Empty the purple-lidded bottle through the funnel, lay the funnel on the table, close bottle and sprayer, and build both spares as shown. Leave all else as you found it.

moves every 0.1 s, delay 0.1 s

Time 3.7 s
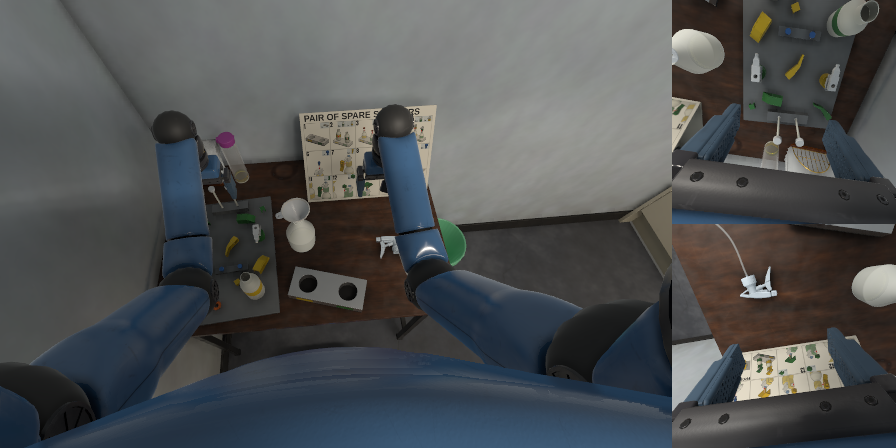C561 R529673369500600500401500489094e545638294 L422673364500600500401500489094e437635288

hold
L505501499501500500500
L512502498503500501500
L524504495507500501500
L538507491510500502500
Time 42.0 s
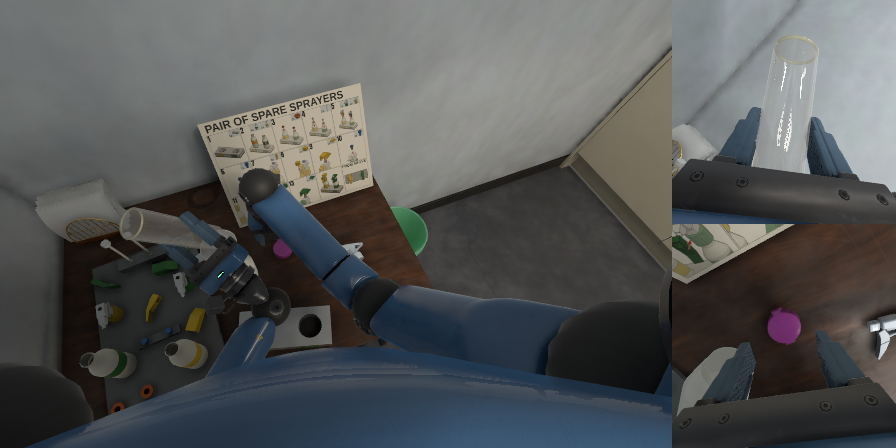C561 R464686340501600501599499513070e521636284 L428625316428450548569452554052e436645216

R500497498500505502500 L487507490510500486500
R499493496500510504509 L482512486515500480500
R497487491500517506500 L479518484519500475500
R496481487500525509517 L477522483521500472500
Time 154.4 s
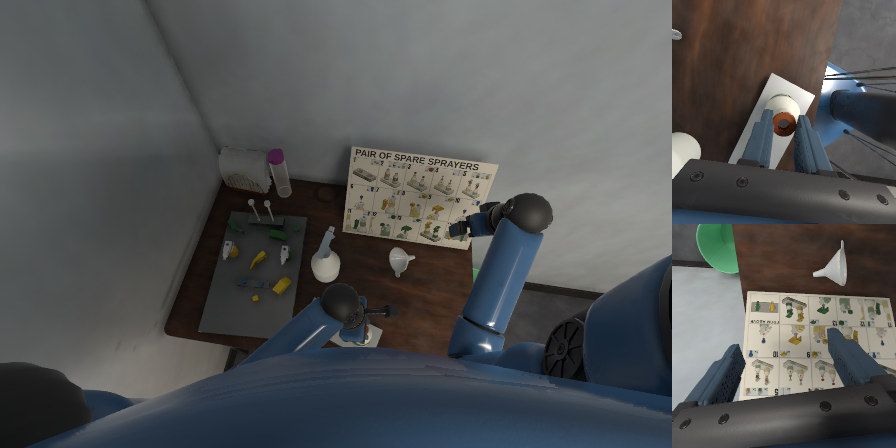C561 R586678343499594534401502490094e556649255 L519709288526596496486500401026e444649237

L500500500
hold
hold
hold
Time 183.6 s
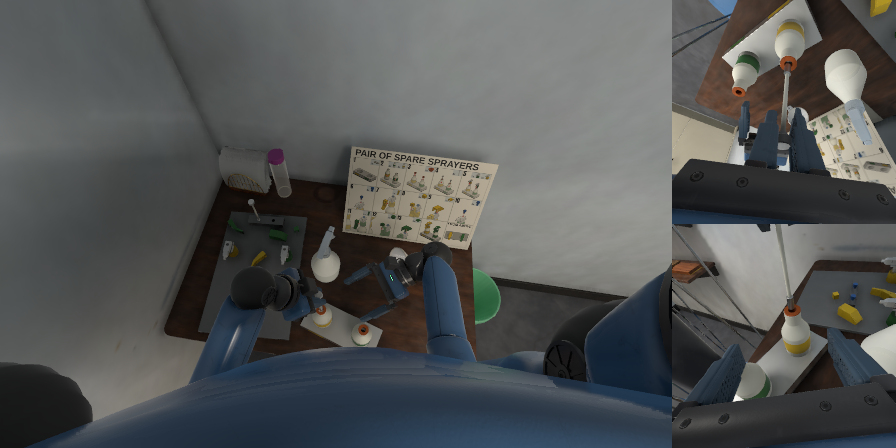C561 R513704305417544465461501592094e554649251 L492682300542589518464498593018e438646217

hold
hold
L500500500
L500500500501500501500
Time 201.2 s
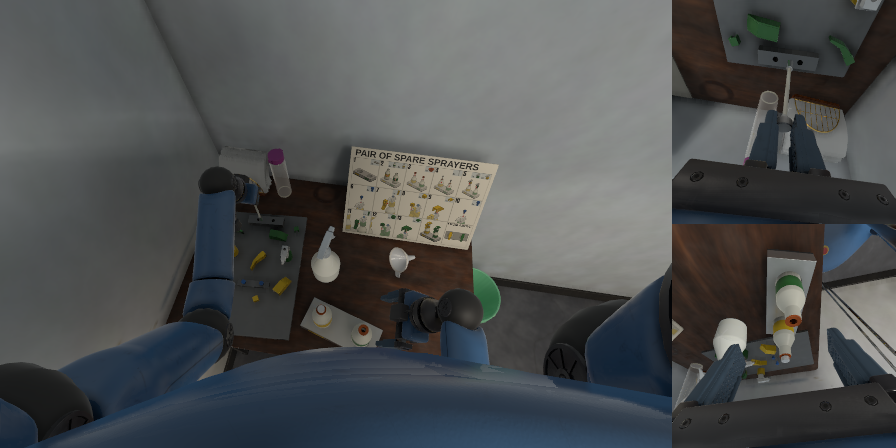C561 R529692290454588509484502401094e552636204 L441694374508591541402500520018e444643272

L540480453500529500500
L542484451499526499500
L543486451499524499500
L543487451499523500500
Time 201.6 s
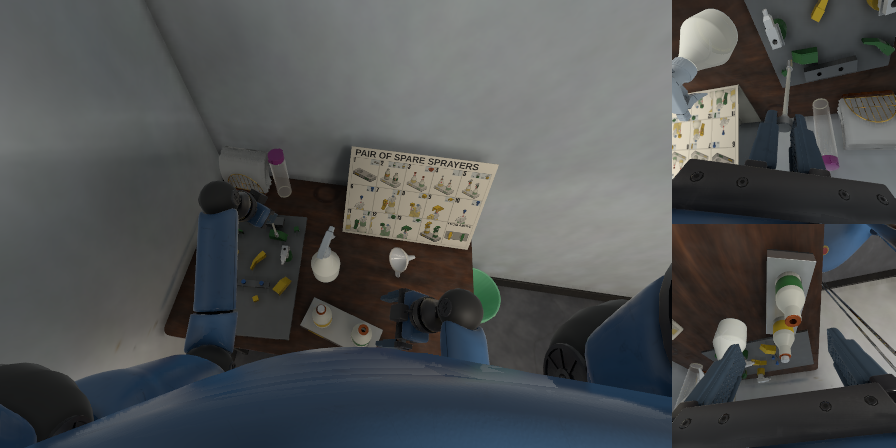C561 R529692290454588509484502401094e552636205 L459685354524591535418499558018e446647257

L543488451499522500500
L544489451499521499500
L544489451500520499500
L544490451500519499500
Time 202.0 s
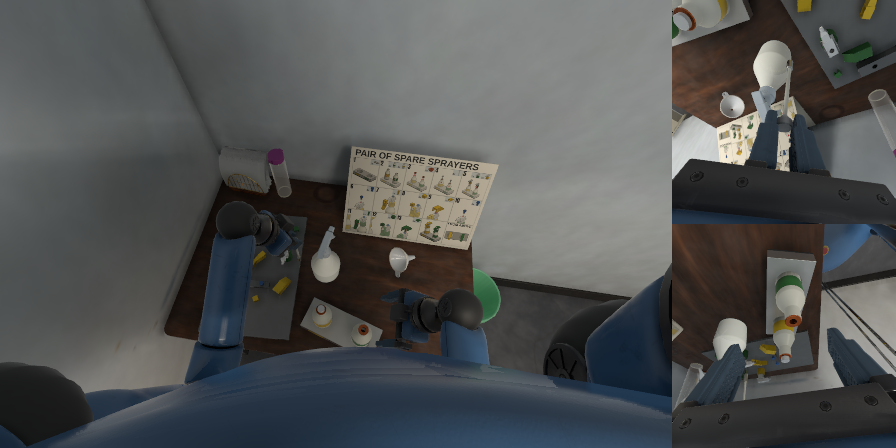C561 R529692290454588509484502401094e552636204 L478680333533591525441499581018e448649244

L544491451499519499500
L544491451499520500500
L544491451499520500500
L544492451499522499500
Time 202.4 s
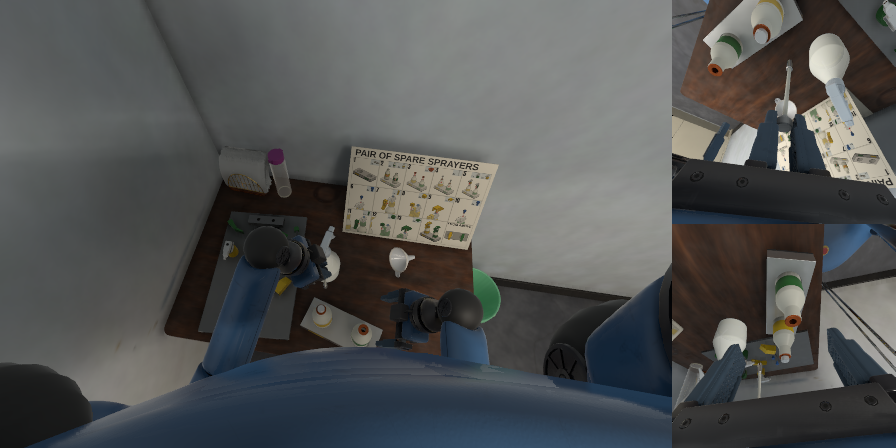C561 R529692290454588509484502401094e552636205 L497675312539591515466499594018e445649235

L542494453499523499500
L537496458499523499500
L530498465499522499500
L521499476499518500500
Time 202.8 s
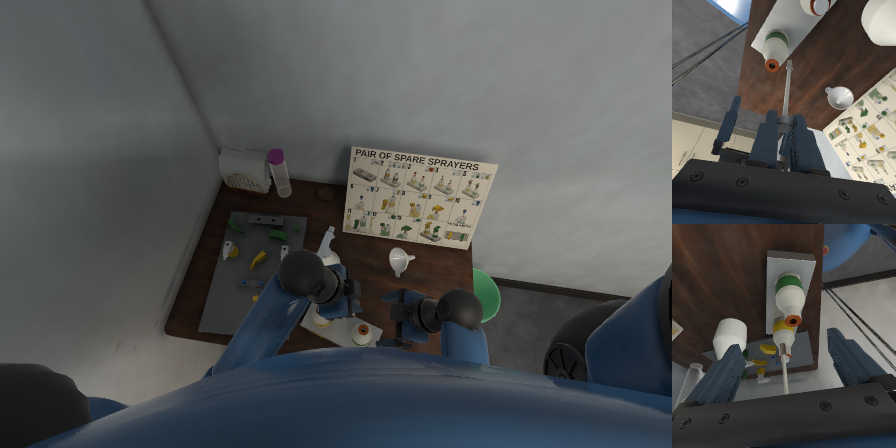C561 R529692290454588509484502401094e552636205 L514673293542591501499500600018e443649234

L512500486500512500500
L506501494500506499500
L502501498
hold
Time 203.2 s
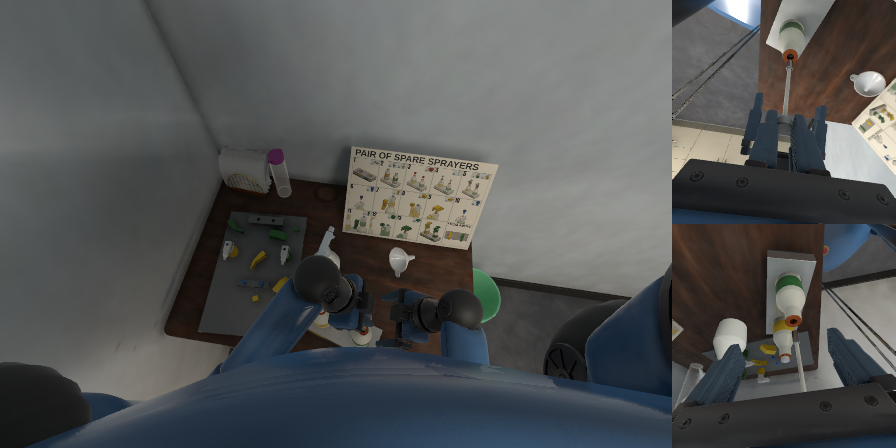C561 R529692290454588509484502401094e552636204 L519673287542591494514500599018e443649236

hold
hold
L500501500
L500502500
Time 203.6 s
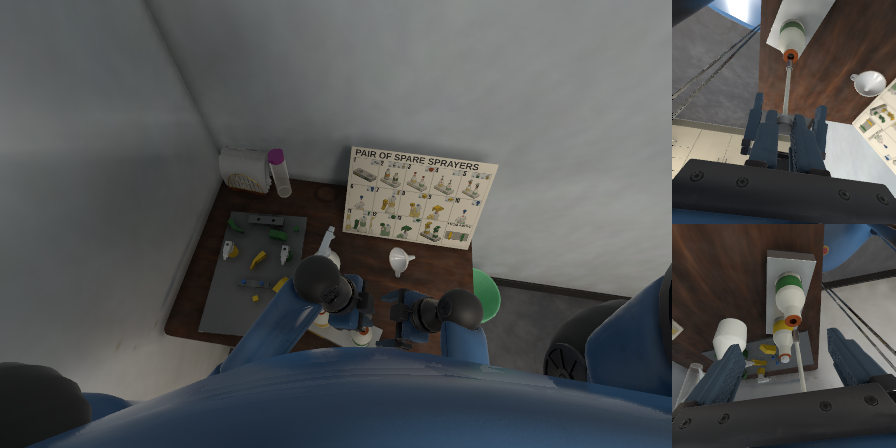C561 R529692290454588509484502401094e552636204 L519673288542591494514500599018e443649236

L501503500
L501504500
L500505500
L500507500
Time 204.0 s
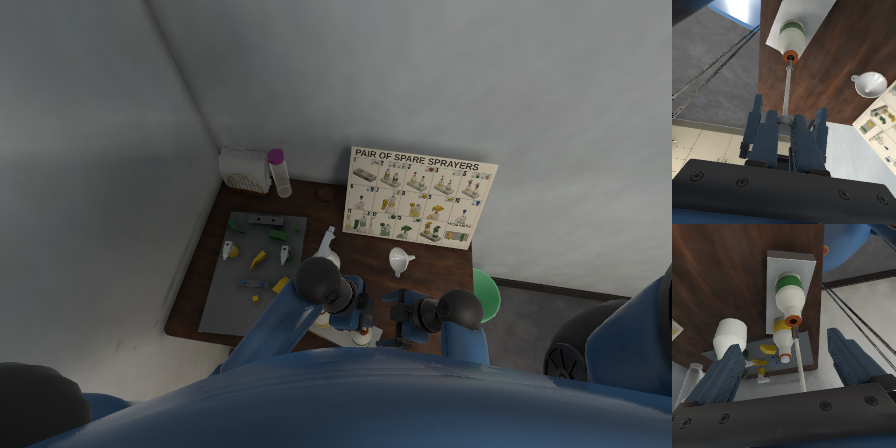C561 R529692290454588509484502401094e552636204 L519675288542591494514500599018e443649236

L500507500
L500506500
L500506500
L500504500
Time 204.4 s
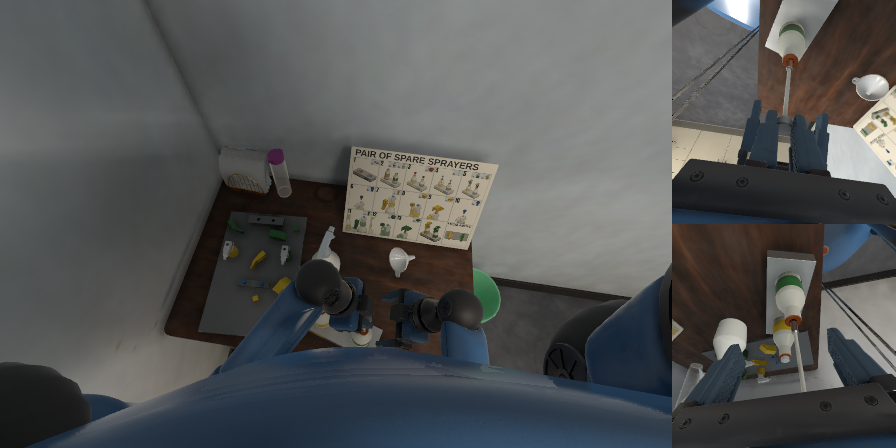C561 R529692290454588509484502401094e552636204 L519678288542591494514500599018e443649235

L500502500
L500501500
hold
hold
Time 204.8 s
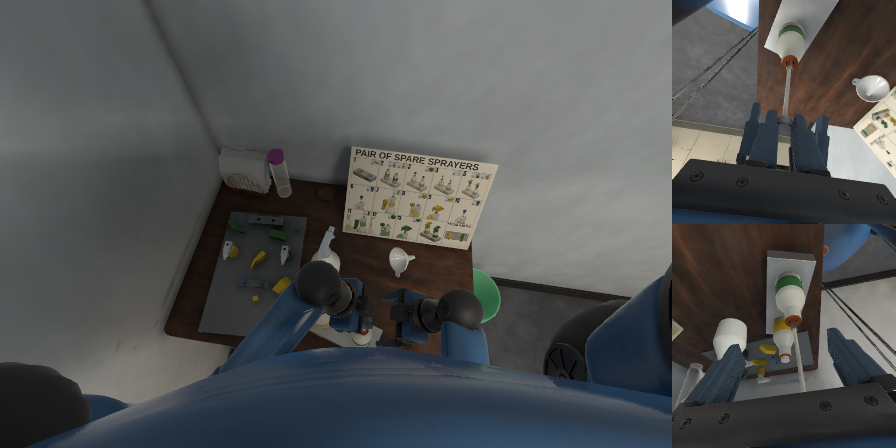C561 R529692290454588509484502401094e552636204 L519679288542591494514500599018e442649235

L500504500
L500508500
L500514500
L500520500
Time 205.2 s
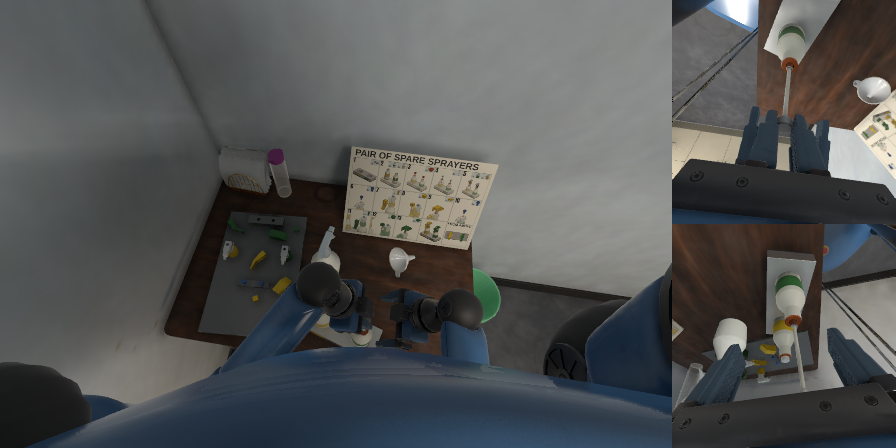C561 R529692290454588509484502401094e552636204 L519682288542591494514500599018e442649234

L500526500
L500529500
L500530500
L500530500
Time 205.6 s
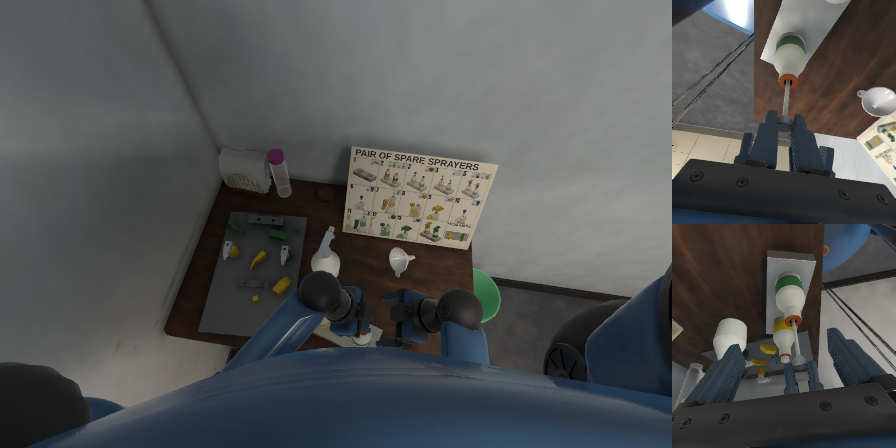C561 R529692290454588509484502401094e552636204 L519693288542591494514500599018e441649233

L499527500
L499524500
L500519500
L500513500
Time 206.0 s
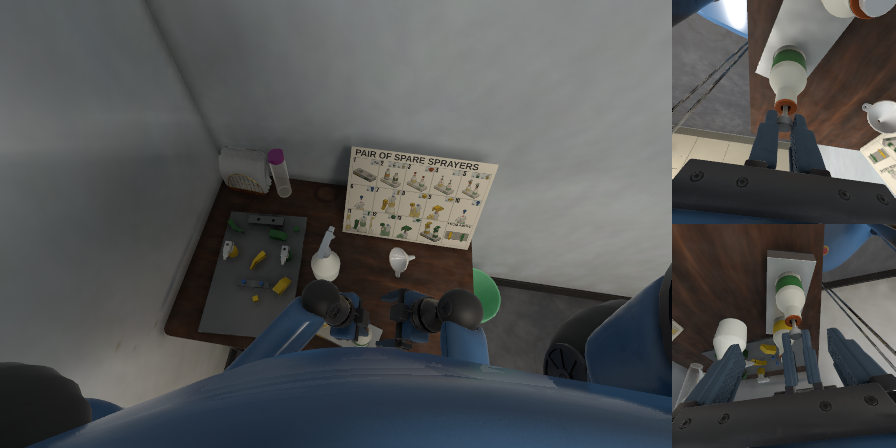C561 R529692290454588509484502401094e552636204 L519705288542591494514500599018e440648233

L500507500
L500503500
hold
hold
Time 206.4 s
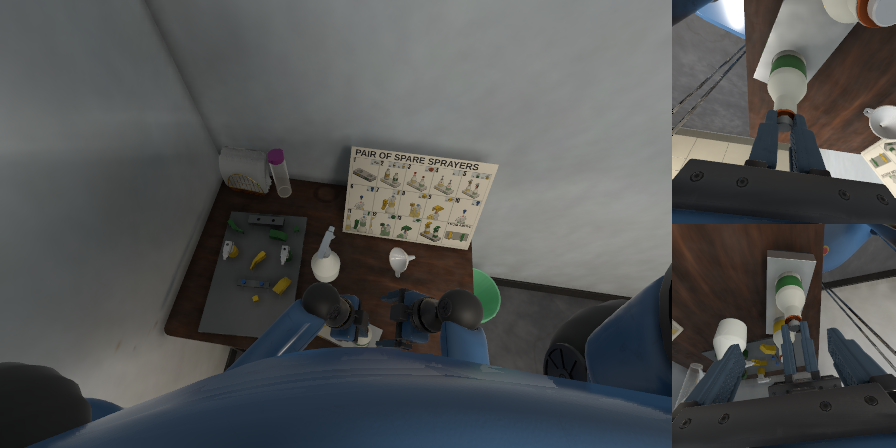C561 R529692290454588509484502401094e552636204 L519708288542591494514500599018e440648233

L500500500500500501515
L500500500500500501510
hold
hold
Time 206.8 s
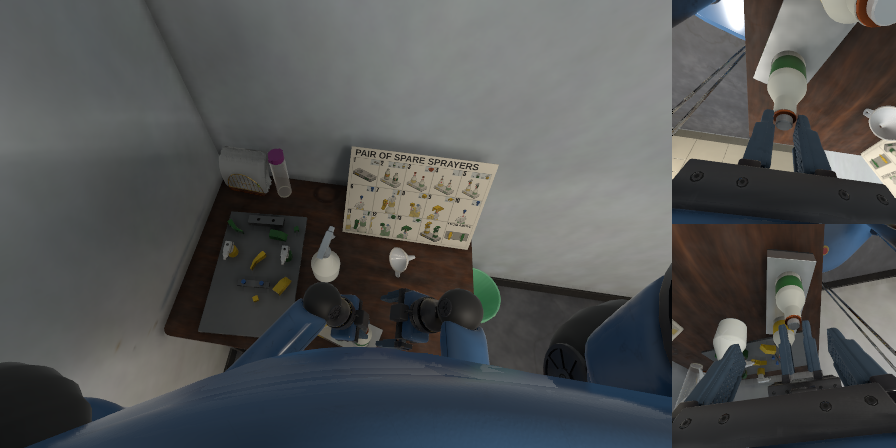C561 R529692290454588509484502401094e552636204 L519708288541591494514500599031e440649233

L499498500
L498495500
R499500500499502501500 L495490501500498500500
R498500501496505502500 L492485502500495500500
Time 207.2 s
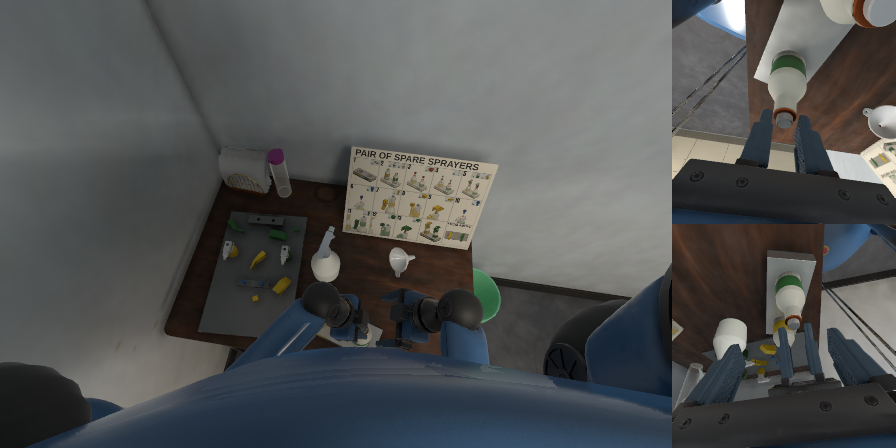C561 R529692290454588509483502401094e552636204 L518706288541591494514500599028e440648233

R497501502491511503500 L489481506500488501500
R495502503486517505500 L485478512500479502500
R493502504481523507500 L480479518499470503505
R492502506476528508500 L476482525499463503500
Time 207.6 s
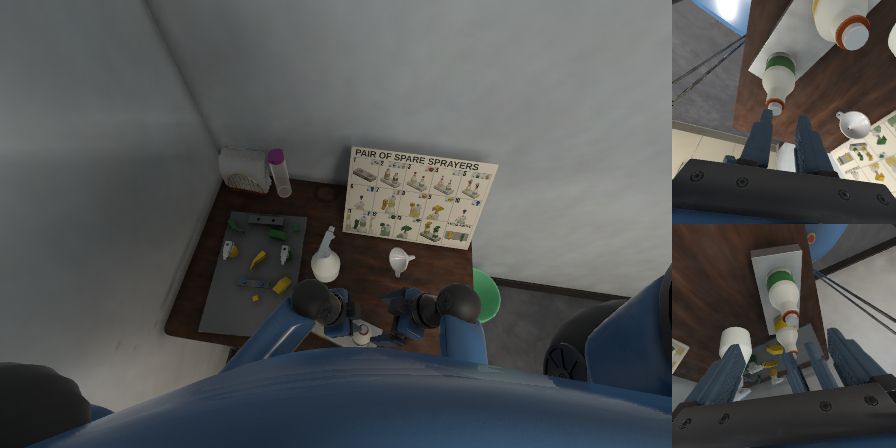C561 R527693291450587504464484408094e552637207 L512698292539592504489500599028e438648229

R492502507473529508500 L473485531499460504506
R492501508472529507500 L469488535499459504500
R492501509471529506500 L467491538499458503500
R493501509470528506500 L465494540498458503500
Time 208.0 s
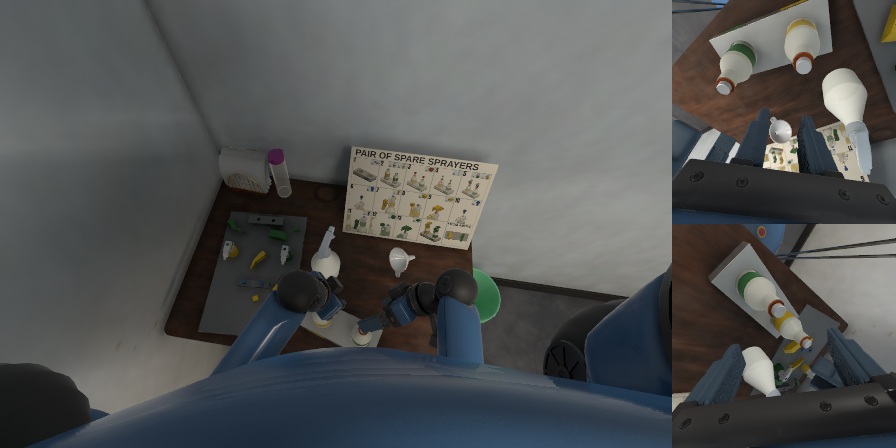C561 R524694294441580494434448446094e551642216 L499692305526594523434500576034e438648227

R493501509469527505500 L463496540497458503500
R493502509468526504500 L462498540497457503500
R492503509468525503500 L461500540497457502500
R492503509467524502500 L461502539497458501500
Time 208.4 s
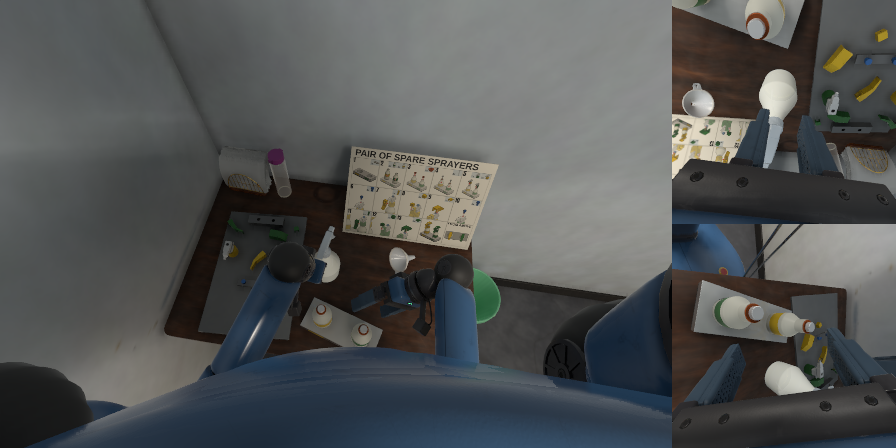C561 R520694298431571484428431505094e551645227 L483690322506596529402500521034e444649234

R493504509466523502500 L460503537497458501500
R493506508465522501500 L460503534497458500500
R492508508464520499500 L461504532497458499500
R492511507463518498500 L462505530497458499500
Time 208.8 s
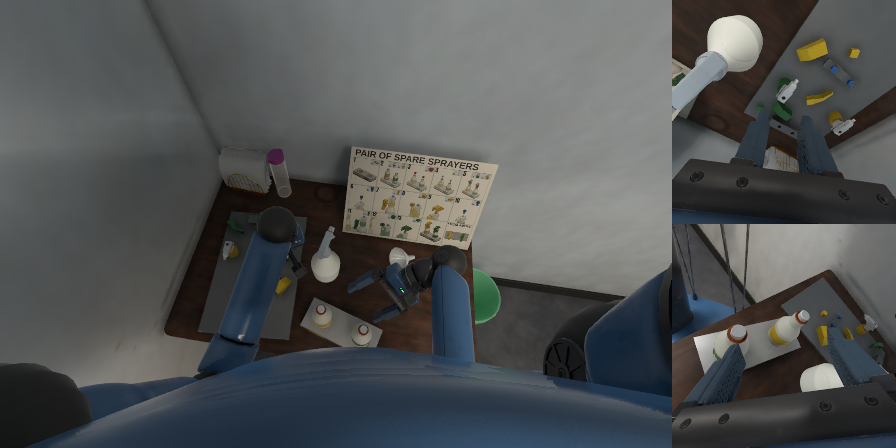C561 R517697301423559475440449562094e552648237 L465691338489597522409500458034e449649247

R492512506465517498500 L462506527498458498500
R493512506469514498500 L463507525499458498500
R495511505476510498500 L464508521499458497500
R496508503484507498500 L466509518499458496500
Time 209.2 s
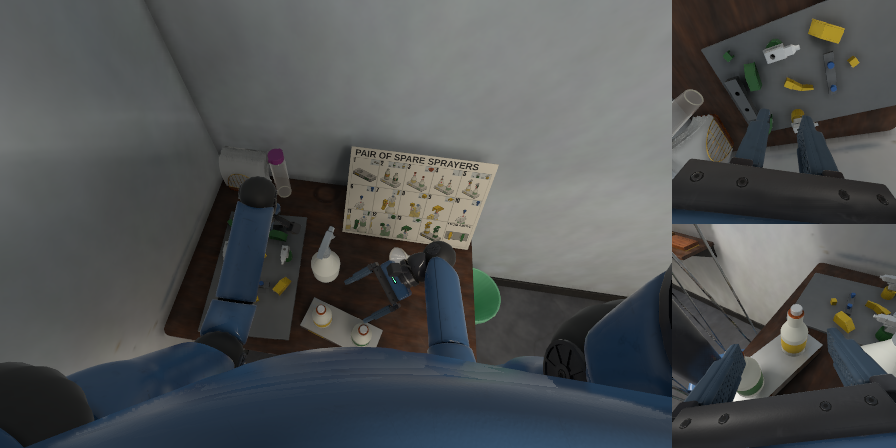C561 R514702304418546466457490590094e554649247 L449695349482598509453500412034e450646263

R498504501491504499500 L467510515500458496500
R499501500 L468510512500458496500
L470511509501459496500
L471512506502459496500
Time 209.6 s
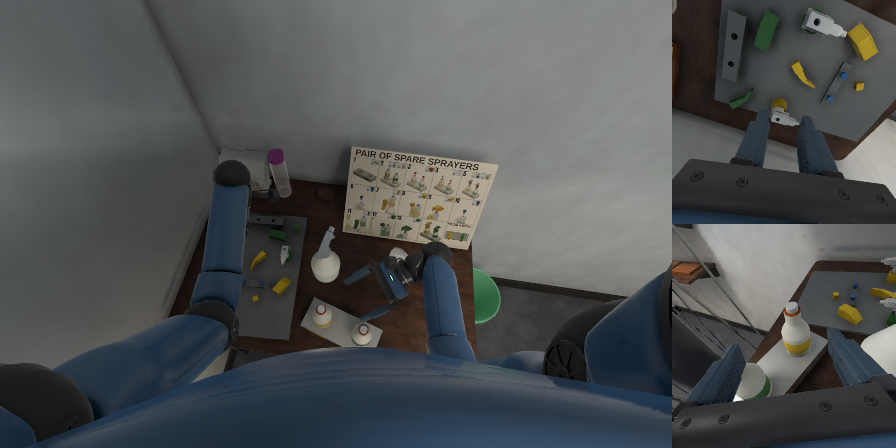C561 R513704305417543465461501592094e554649251 L433700356488599497523500403034e445641277

L473513503502458496500
L476514500503458497500
L479517497503458497500
L481519495503458497500
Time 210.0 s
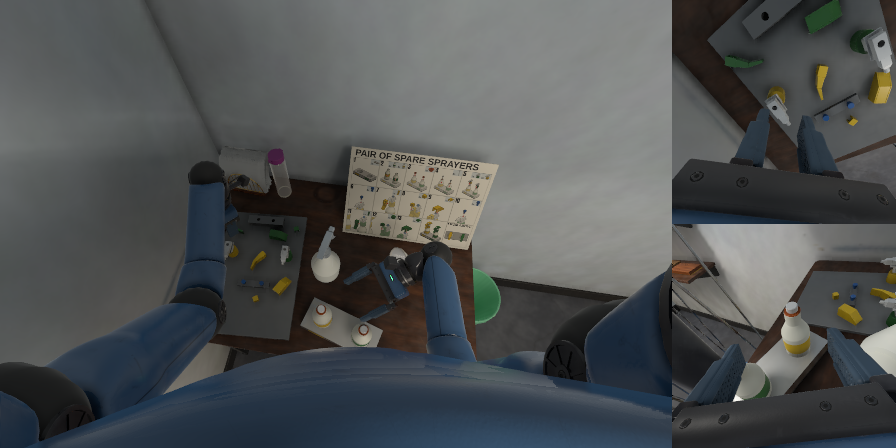C561 R513704305417543465461501592094e554649251 L423706356495600495571501430034e441640280

L485519496504461498500
L489518496503466499500
L493515496502473499500
L497511498502481500500
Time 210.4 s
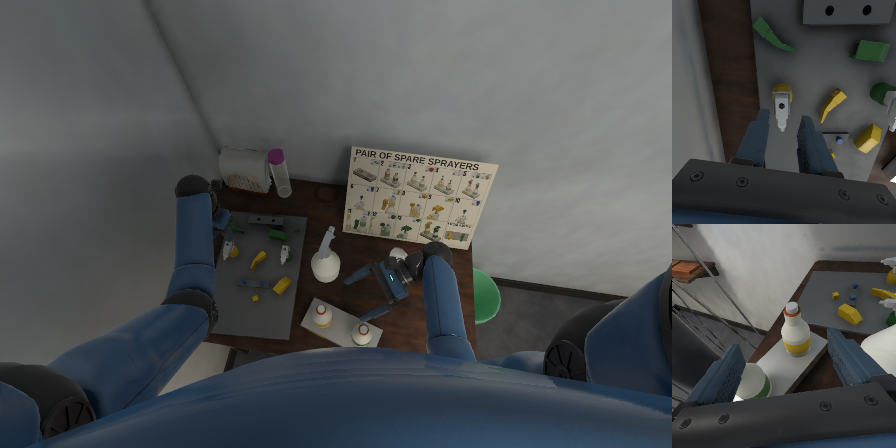C561 R513704305417543465461501592094e554649251 L417714354500600498598500478034e437640280

L499506499501490500500
L500502499501496500500
hold
hold
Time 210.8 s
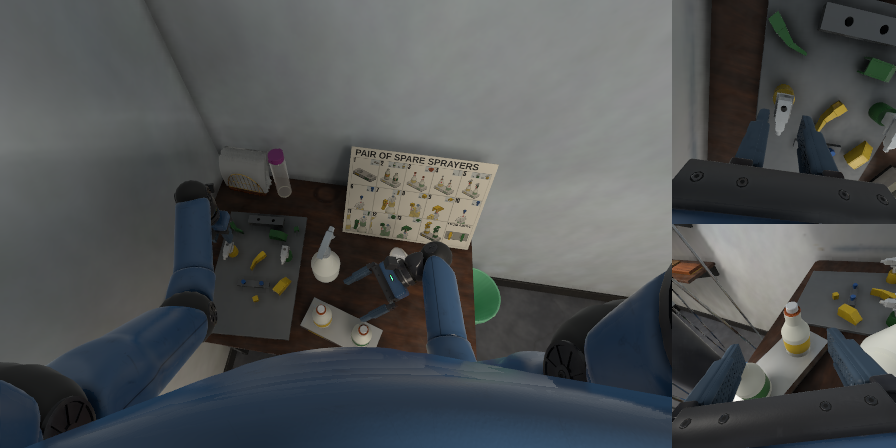C561 R513704305417543465461501592094e554649251 L416717354500600500600500493034e437640279

hold
L500503500
L500506500
L500510500
